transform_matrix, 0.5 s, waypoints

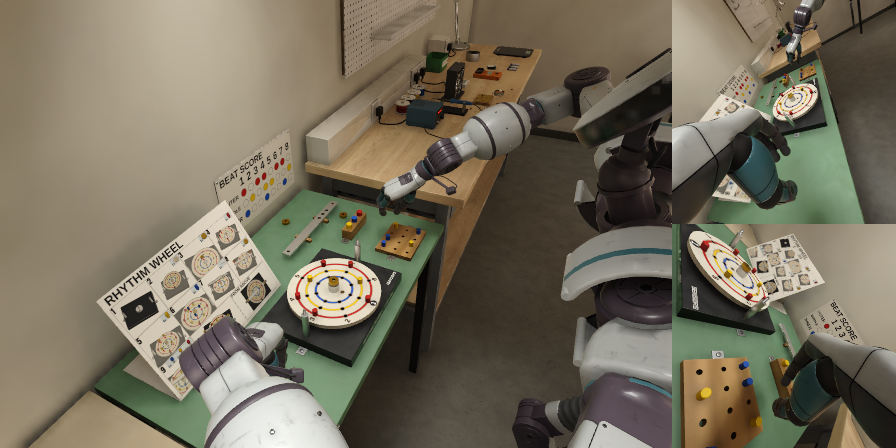R 656 -360 101, 30 -19 -93, 74 66 10, 11, tips 22 36 153, 23 81 155, 8 54 93. L 597 388 215, 1 0 -100, -42 91 0, 42, tips 22 -27 153, 34 -89 154, 9 -89 154. Base. Camera 246 748 923, 39 -70 -60, -89 -46 -4
right matrix: -0.596 0.744 0.301 0.656 0.726 0.660 -0.193 -0.360 -0.342 0.103 -0.934 0.101; gripper: 0.011; thumb: 0.022 0.036 0.153; index: 0.023 0.081 0.155; middle: 0.008 0.054 0.093
left matrix: -0.910 -0.415 0.013 0.597 -0.415 0.910 0.001 0.388 -0.013 -0.005 -1.000 0.215; gripper: 0.042; thumb: 0.022 -0.027 0.153; index: 0.034 -0.089 0.154; middle: 0.009 -0.089 0.154
base: 0.000 0.000 0.000

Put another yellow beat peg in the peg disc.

right matrix: -0.600 0.745 0.292 0.646 0.726 0.660 -0.193 -0.392 -0.336 0.097 -0.937 0.040
left matrix: -0.910 -0.415 0.013 0.598 -0.415 0.910 0.002 0.388 -0.012 -0.004 -1.000 0.215; thumb: 0.022 -0.026 0.153; middle: 0.009 -0.090 0.154
